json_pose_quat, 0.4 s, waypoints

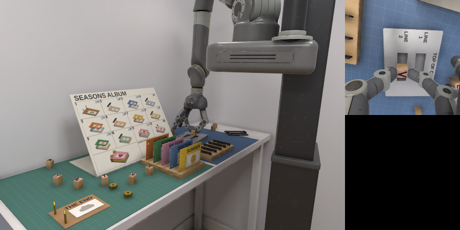R 360 -258 865, 5 0 -100, 100 -4 5, 16, tips 0 -21 175, 30 96 176, 0 19 178, -30 96 176. Base. Camera -97 837 1176, 46 -87 -20, -88 -47 1
{"arm": {"position": [0.360, -0.258, 0.865], "rotation": [0.016, 0.721, 0.693, 0.017], "gripper": 0.016, "thumb": [0.000, -0.021, 0.175], "index": [0.030, 0.096, 0.176], "middle": [0.000, 0.019, 0.178], "ring": [-0.030, 0.096, 0.176]}, "base": [0.000, 0.000, 0.000]}

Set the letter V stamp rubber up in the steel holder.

{"arm": {"position": [0.360, -0.257, 0.852], "rotation": [0.016, 0.718, 0.696, 0.017], "gripper": 0.002, "thumb": [0.000, -0.011, 0.172], "index": [0.030, 0.095, 0.176], "middle": [0.000, 0.002, 0.171], "ring": [-0.030, 0.095, 0.176]}}
